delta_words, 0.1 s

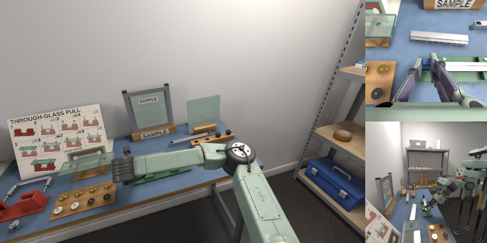R -253 548 525, -19 71 68, 96 0 27, 16. Base. Camera 616, -4 52 85, 100 8 0

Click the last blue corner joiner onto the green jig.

R right 0 open 19 B500500500
